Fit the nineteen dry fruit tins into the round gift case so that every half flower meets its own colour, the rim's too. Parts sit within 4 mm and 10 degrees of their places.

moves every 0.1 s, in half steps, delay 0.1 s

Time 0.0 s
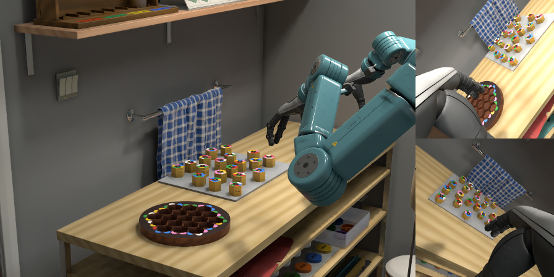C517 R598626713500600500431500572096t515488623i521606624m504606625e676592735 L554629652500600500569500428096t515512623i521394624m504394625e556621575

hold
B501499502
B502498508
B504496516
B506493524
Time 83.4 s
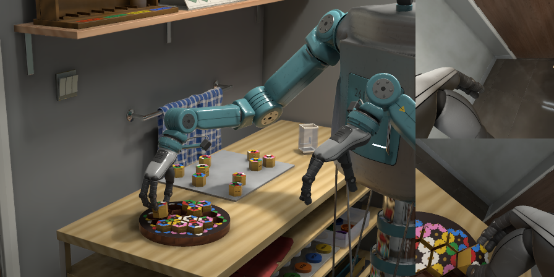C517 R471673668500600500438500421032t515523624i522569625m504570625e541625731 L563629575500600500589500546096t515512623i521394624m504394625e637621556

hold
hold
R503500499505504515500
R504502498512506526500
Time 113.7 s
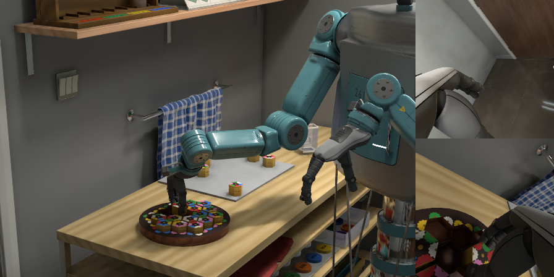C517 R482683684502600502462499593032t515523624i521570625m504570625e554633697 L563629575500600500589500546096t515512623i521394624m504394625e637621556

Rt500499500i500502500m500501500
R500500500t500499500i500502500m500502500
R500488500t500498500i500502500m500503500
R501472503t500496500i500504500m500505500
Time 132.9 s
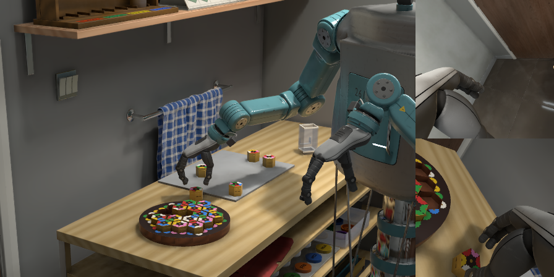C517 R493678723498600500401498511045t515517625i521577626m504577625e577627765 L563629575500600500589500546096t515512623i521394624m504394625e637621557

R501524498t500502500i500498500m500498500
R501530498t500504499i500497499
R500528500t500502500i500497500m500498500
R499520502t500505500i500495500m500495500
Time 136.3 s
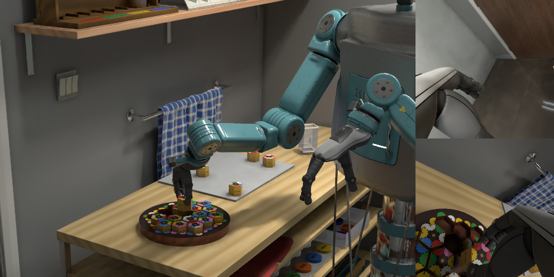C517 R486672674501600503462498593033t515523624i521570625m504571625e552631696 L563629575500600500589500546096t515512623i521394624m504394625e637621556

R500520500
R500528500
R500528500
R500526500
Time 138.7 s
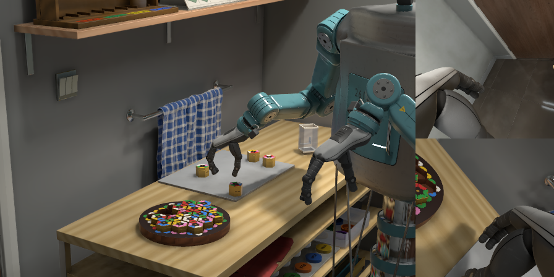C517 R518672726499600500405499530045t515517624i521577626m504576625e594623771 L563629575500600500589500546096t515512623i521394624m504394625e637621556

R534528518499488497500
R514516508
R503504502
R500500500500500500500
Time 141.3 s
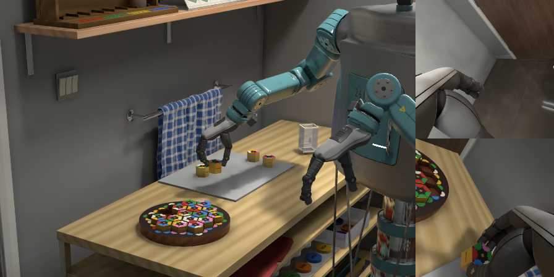C517 R501667731501600500400501494032t515523624i521570625m504570625e578608782 L563629576500600500589500546096t515512623i521394624m504394625e637621556

R399498462499440502500
R415498444499440502500e399466478
R437498422499440502500e417502459
R454500402499440502500e432534442
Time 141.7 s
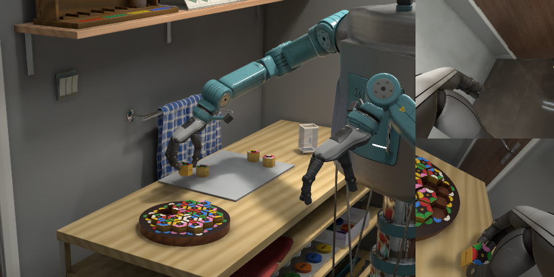C517 R484666723501600500409501458032t515523624i521570625m504570625e561600781 L563629575500600500589500546096t515512623i521394624m504394625e637621556

R474510384499444502500
R490520382500450500500
R500532404500462500500
R503536434499474502500
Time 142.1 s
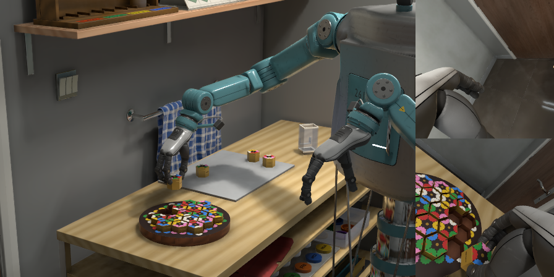C517 R479669699500600500432501427032t515523624i521570625m504570625e548609767 L563629575500600500589500546096t515512623i521394624m504394625e637621556

R504524467
hold
R502502501500500500500
hold
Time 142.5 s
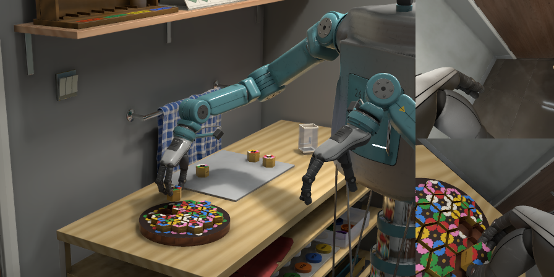C517 R479673693500600500438500421032t515523624i521570625m504570625e546614760 L563629575500600500589500546096t515512623i521394624m504394625e637621556

Rt500519495
hold
R500500500
R500510500500498500500
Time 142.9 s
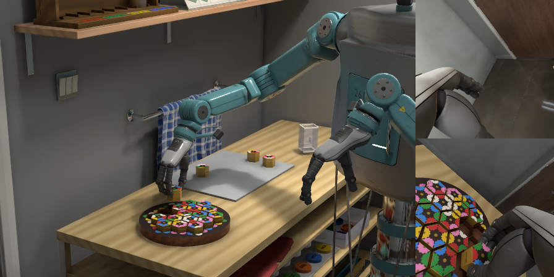C517 R479673693500600500438500421032t514523624i521570625m504570625e546614760 L563629575500600500589500546096t515512623i521394624m504394625e637621556

R499520502
R498528499
R498534499
R500532500
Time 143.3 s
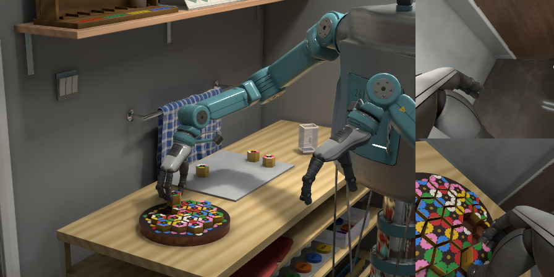C517 R479679693500600500439500421032t514523624i521570625m504570625e546616758 L563629575500600500589500546096t515512623i521394624m504394625e637621556

R502528501t501515497i500490498m500495499
R500520500t500505499i500497499m500498499
R500512500t500499500i500501500m500501500
Rt500499500i500501500m500501500
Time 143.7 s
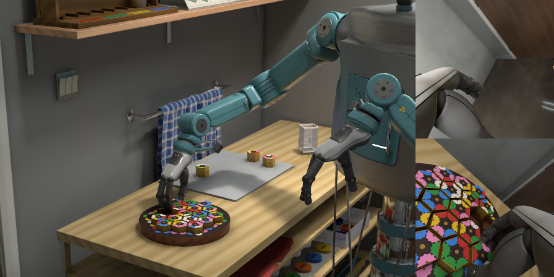C517 R479684693500600500439500421034t514522624i521570625m504571625e547618757 L563629575500600500589500546096t515512623i521394624m504394625e637621556

R500500500t500499500i500502500m500502500
R500488500t500498500i500502500m500503500
R501472503t500495500i500506500m500505500
R508454514500508500500t501496500i500505500
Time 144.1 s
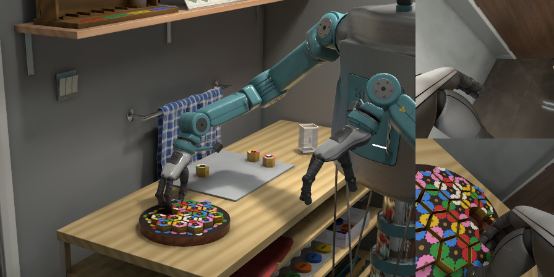C517 R479682693500600500439500421038t514520624i521573625m504573625e547618757 L563629575500600500589500546096t515512623i521394624m504394625e637621556

R518448532500522500500i500503500
R530452558500540500500
R544464582500556500500
R555480599500570500500e574470571
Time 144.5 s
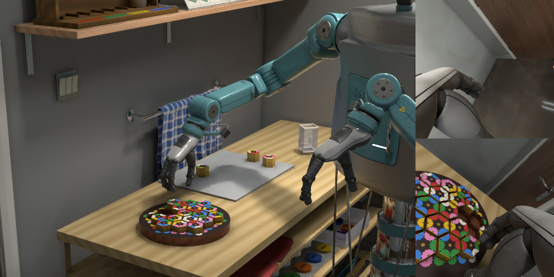C517 R484672702499600500424500435045t515517624i521577626m504577625e551612767 L563629575500600500589500546096t515512623i521394624m504394625e637621556

R559494608500578500500e590486557
R560500613500582500500e602504540
R561502616500582500500e608516526
R563502620501582498500e610524511
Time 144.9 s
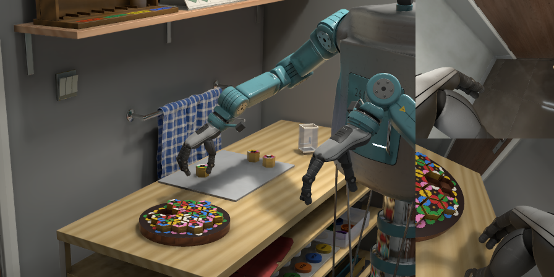C517 R498670728499600500400499493045t515517624i521577626m504577625e575609781 L563629575500600500589500546096t515512623i521394624m504394625e637621556

R563502620501584498500e607528497
R563502620501584498500
R564504618501584498500
R564504618501582498500
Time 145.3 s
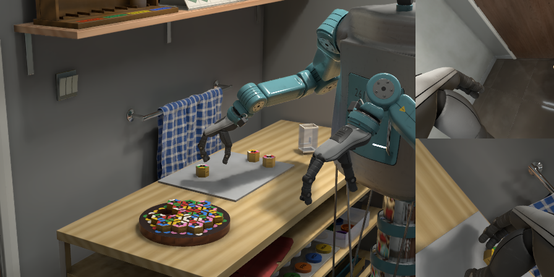C517 R511670753499600500414499550045t515517624i521577626m504577625e596614779 L563629575500600500589500546096t515512623i521394624m504394625e637621556

R567506618501582498500e562520474
R567506618499584497500e548518475
R565506616499584497500e536520475
R563504615501582498500e523520474
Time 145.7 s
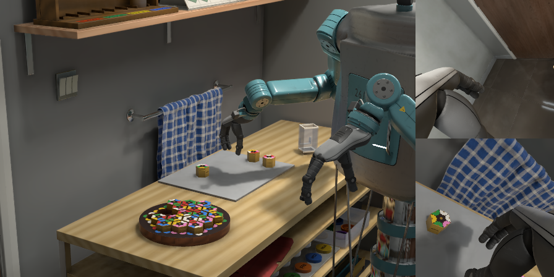C517 R525670778499600500457500590045t515517624i521577626m504577625e607618774 L563629575500600500589500546096t515512623i521394624m504394625e637621556

R564506614501582498500e512520477
R561514604499576497500e500520481
R553522590498566499500e490520485
R540530566498550499500e488516488
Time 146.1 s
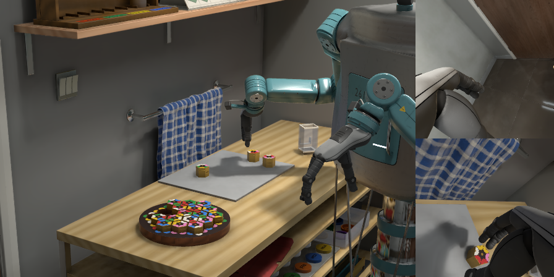C517 R535671798500600500504500600045t515517624i521577626m504577625e608620771 L563629575500600500589500546096t515512623i521394624m504394625e637621556

R526534542498532499500
R514526520501516498500
R506512506501506498500
hold
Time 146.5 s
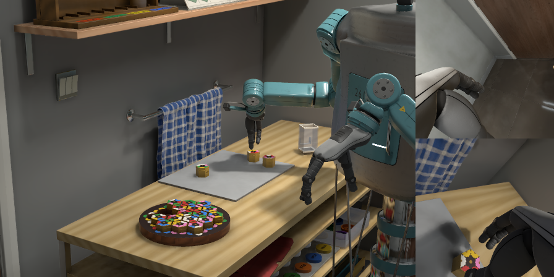C517 R540676806500600500525500597045t515517624i521577626m504577625e606623769 L563629575500600500589500546096t515512623i521394624m504394625e637621556

hold
hold
R498514499
R498526499t500502500i500498500m500498500
R500532500t500505500i500497500
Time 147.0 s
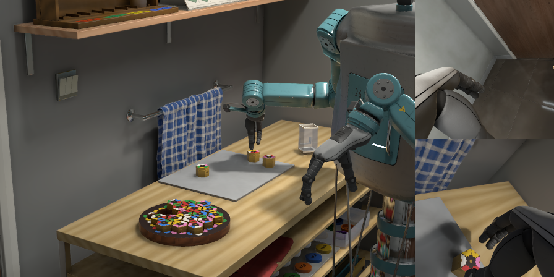C517 R540678806500600500525500597045t515517624i521577626m504577625e606624768 L563629575500600500589500546096t515512623i521394624m504394625e637621556

R501532498t500503500
R501524498t500505500i500495500m500495500
R500514500t500504500i500495500
R500506500t500504500i500495500m500495500
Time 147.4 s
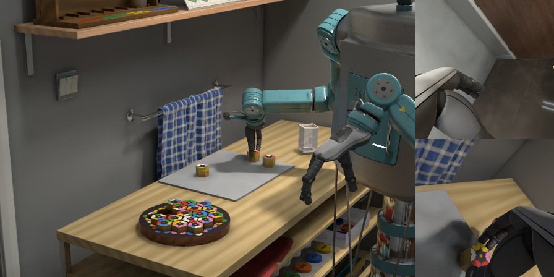C517 R540683806500600500525500597037t515521624i521572626m504573625e605625767 L563629575500600500589500546096t515512623i521394624m504394625e637621556

Rt500499500i500499500m500498500
R500502500t501507499i500495499m500498499
R500500500t501515497i500491498m500496499
R500492500t502521495i500487497m501494498
R500478500
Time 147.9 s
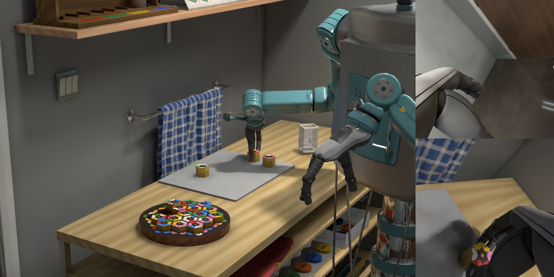C517 R540684806500600500525500597033t515522624i521570625m504571625e605625767 L563629575500600500589500546096t515512623i521394624m504394625e637621556

R500456500t502520495i499486497m500493498
R498440499
R491436488500498500500i499486496e501484517
R483442471500494500500e493488515
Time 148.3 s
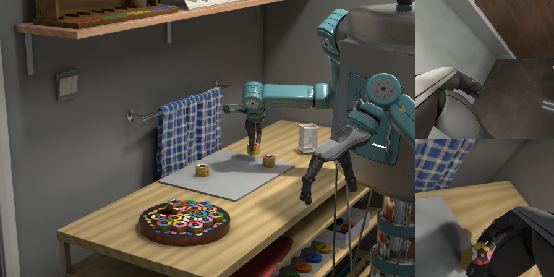C517 R540674805500600500525500597032t515523624i521570626m504570625e606623769 L563629575500600500589500546096t515512623i521394624m504394625e637621556

R469460446500492500500e480500506
R456478422500488500500e466510498
R444492403498486499500e452518490
R441498397498484499500e443522486
